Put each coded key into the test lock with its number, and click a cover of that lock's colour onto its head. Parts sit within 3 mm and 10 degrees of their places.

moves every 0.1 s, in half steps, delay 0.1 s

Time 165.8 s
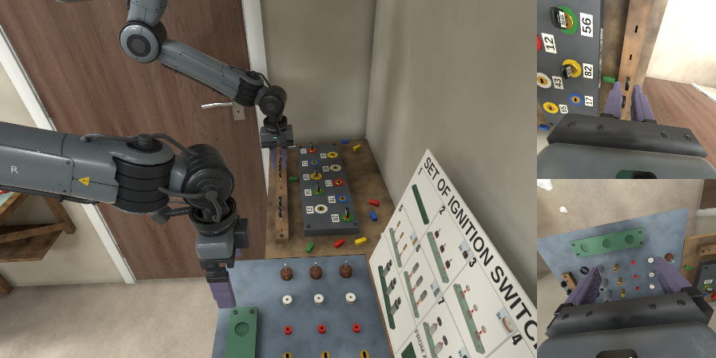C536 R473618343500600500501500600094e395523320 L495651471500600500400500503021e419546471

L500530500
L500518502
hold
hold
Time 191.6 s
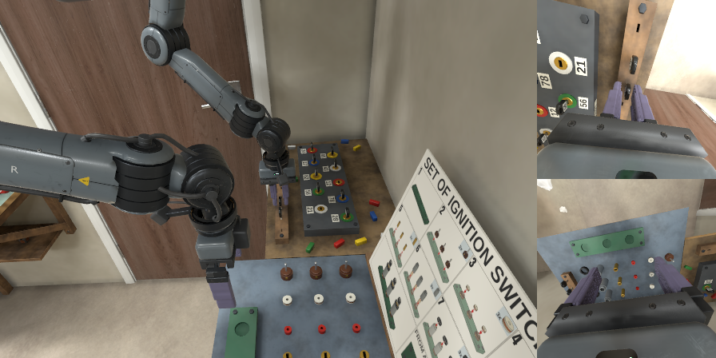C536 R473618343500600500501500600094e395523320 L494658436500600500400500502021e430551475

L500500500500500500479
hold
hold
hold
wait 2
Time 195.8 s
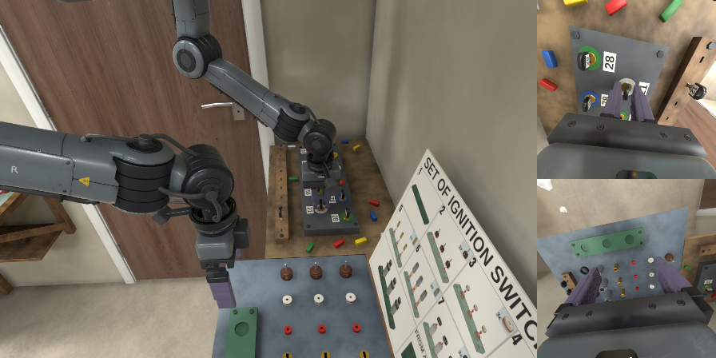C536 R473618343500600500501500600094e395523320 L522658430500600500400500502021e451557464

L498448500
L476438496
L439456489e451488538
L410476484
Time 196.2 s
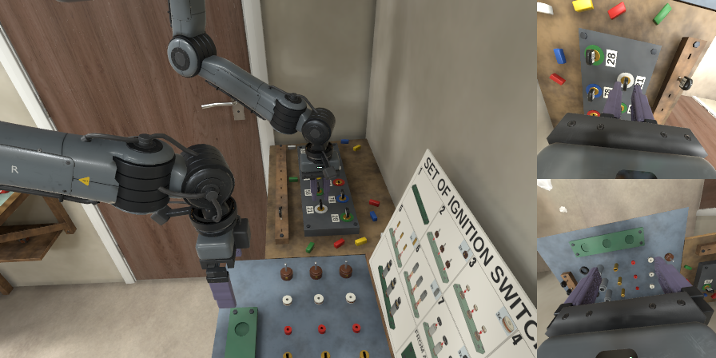C536 R473618343500600500501500600094e395523320 L518648429500600499400501502021e443556469

L398492483
L408508482
L429522486
L455522492
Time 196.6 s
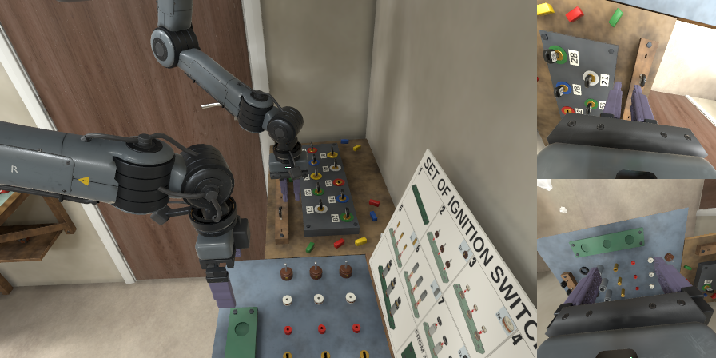C536 R473618343500600500501500600094e395523320 L500647426500600500400500502021e435553475

L482512496
hold
hold
hold
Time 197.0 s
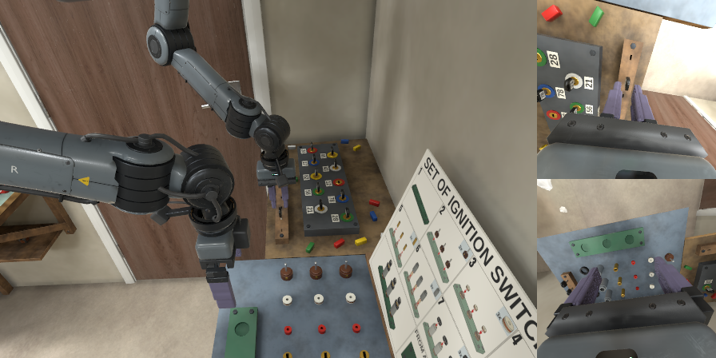C536 R473618343500600500501500600094e395523320 L494650424500600500400500502021e433552475

L500516500
L500534500
L500536500e513506489
L500530500
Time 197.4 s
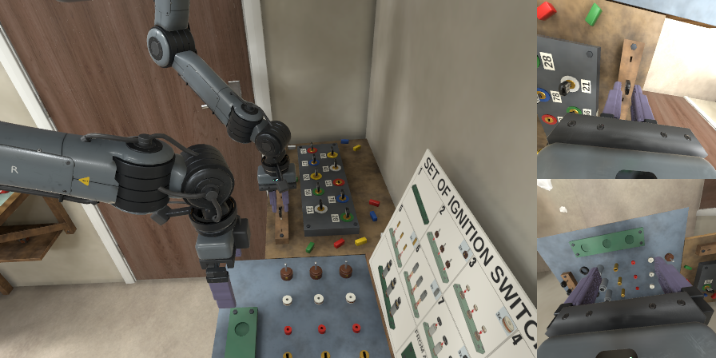C536 R473618343500600500501500600094e395523320 L494654424500600500400500502021e434552473

L502518502
L500506500
hold
L500500500500500500479
hold
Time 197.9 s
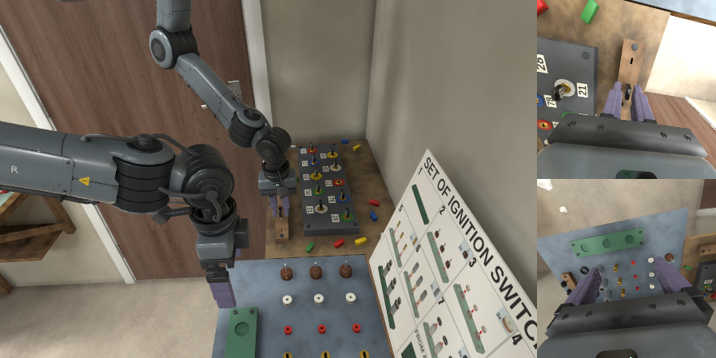C536 R473618343500600500501500600094e395523320 L494658425500600500400500502021e435553472

hold
hold
hold
hold
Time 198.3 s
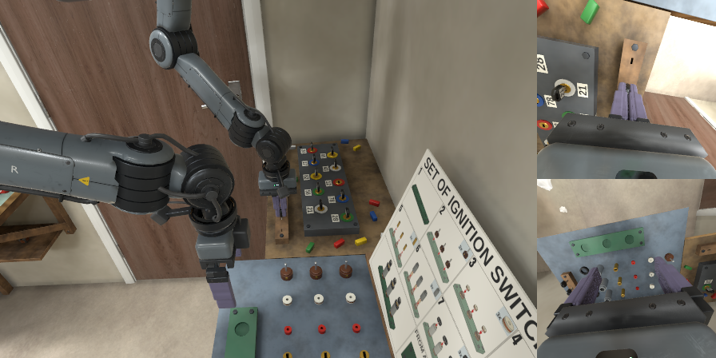C536 R473618343500600500501500600094e395523320 L494658425500600500400500502006e435553472

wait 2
L500466500
L504432504
L522426520
L545434534
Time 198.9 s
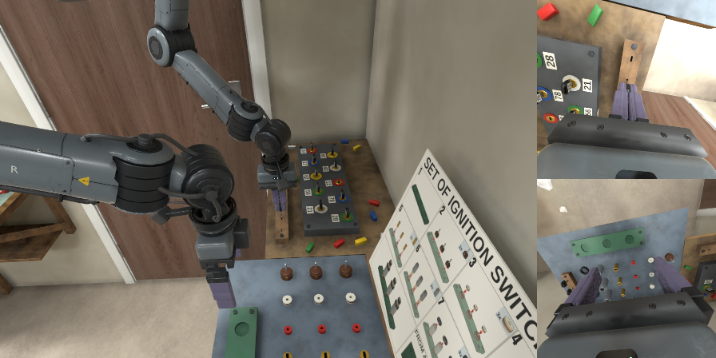C536 R473618343500600500501500600094e395523320 L494650425500600499400500502006e433552475

L566460548
L579486557
L584496561
L582498563
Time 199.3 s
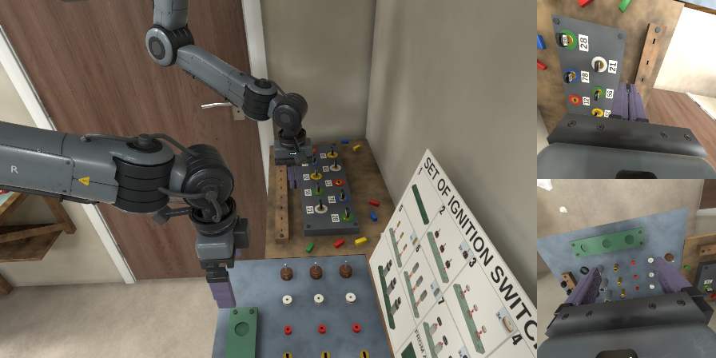C536 R473618343500600500501500600094e395523320 L508641435500600500400500502006e433552474

L582500563
L582502561
L581506559
L575516558e566514496
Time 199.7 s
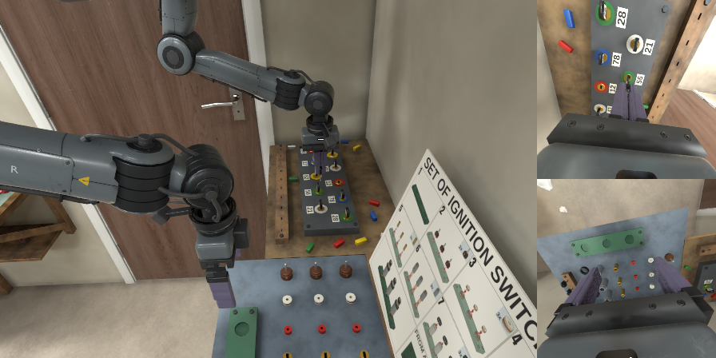C536 R473618343500600500501500600094e395523320 L526641449500600499400500502006e442556467

L556536543
L534550525
L513534507
L502510502
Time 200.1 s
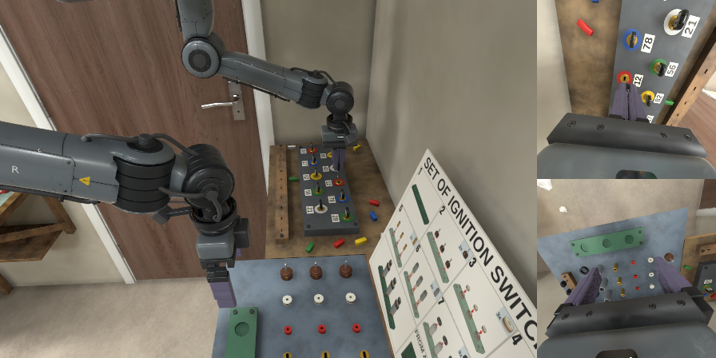C536 R473618343500600500501500600094e395523320 L539649458500600500400500502006e456558466

hold
hold
hold
L500508502
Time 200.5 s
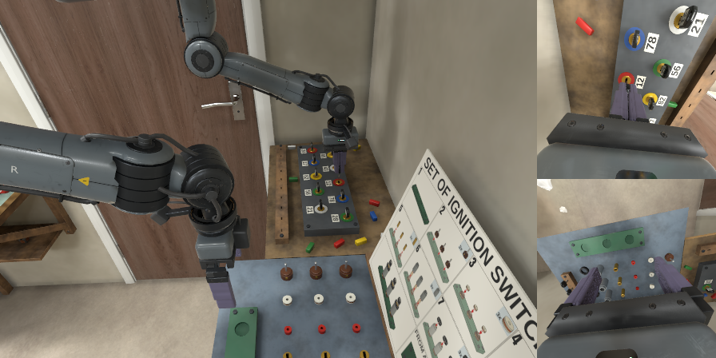C536 R473618343500600500501500600094e395523320 L539650458500600500400500502006e456558466

L500518502
L502522502
L500526500
L500526500
